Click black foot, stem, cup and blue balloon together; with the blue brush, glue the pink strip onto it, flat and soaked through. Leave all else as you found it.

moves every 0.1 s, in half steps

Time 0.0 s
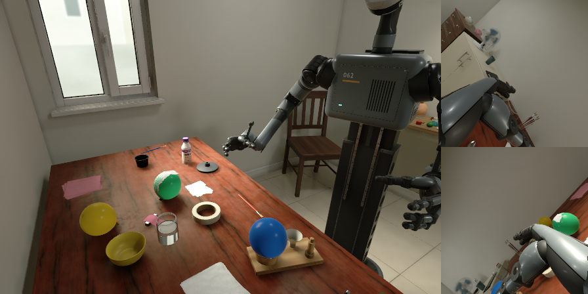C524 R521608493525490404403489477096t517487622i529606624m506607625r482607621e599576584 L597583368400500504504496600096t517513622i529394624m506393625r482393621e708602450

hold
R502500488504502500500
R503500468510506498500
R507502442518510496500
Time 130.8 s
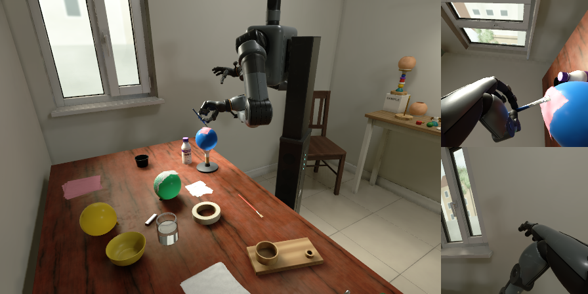C524 R492564692417556491467465588096t517464607i532630606m506631607r480631604e618569638 L475594546436555447577543452000t517463607i524448609m506455563r486457556e534565471

L509500526480500506500
L507502524480500506500
L507502524478500506500
L509504526478498506500e493524536
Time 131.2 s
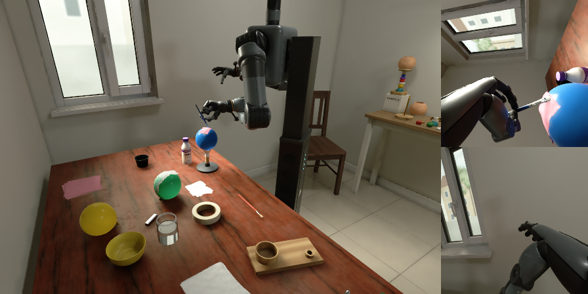C524 R492564692417556491467465588096t517464607i532630606m506631607r480631604e618569638 L477594551434543439575538446000t517463607i524448609m506455563r486457556e534571478

L509506526478498506500
L507504524480500506500
L504494520492500502500
L500482512506500498500
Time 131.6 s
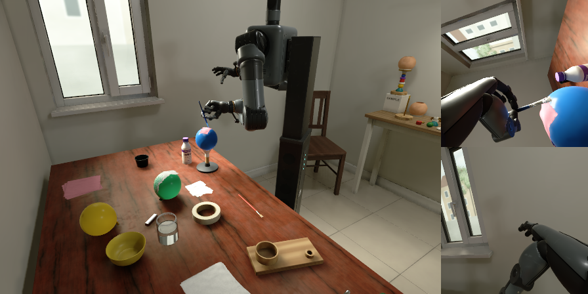C524 R492564692417556491467465588096t517464607i532630606m506631607r480631604e618569638 L478593556433534434574535442000t517463607i524448609m506455563r486457556e533575485

L492476480528502491500
L481478444548502485500
L476490426554500483500
L481502430550500485500
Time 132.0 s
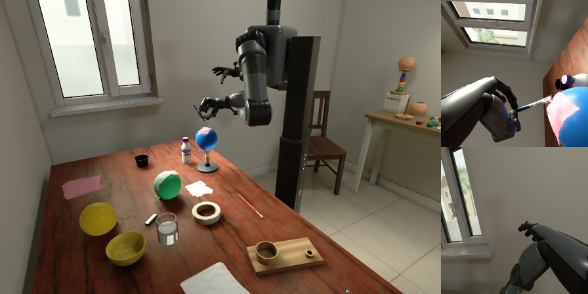C524 R492564692417556491467465588096t517464607i532630606m506631607r480631604e618569638 L475591545438561451578544455000t517463607i524448609m506455563r486457556e534566472

L487512448536500489500
L491518468522500494500
L496520484510500498500
L500520490504500500500
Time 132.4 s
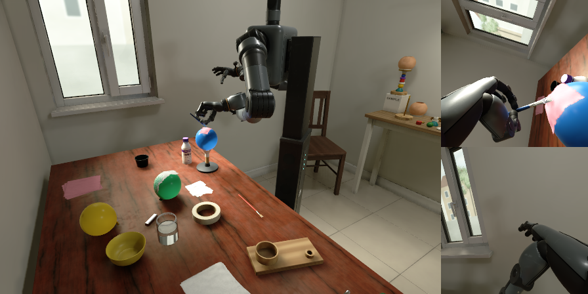C524 R492564692417556491467465588096t517464607i532630606m506631607r480631604e618569638 L473595539440570461580547462000t517463607i524448609m506455563r486457556e534555461

L498516484508500498500
L494512478516500496500e487468474
L491510476520500494500
L491512476520500494500
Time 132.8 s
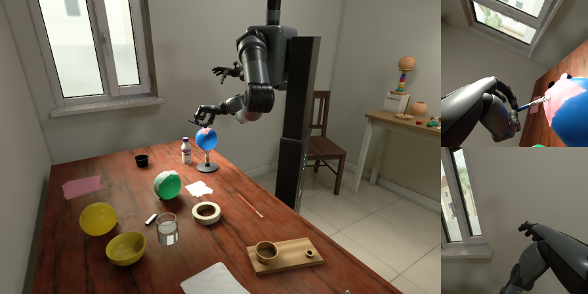C524 R492564692417556491467465588096t517464607i532630606m506631607r480631604e618569638 L472598535443577470582548468000t517464607i524448609m506455563r486457556e532549456

L492512480518500494500
L494514480518500494500
L494516480520500494500
L494516478520500494500
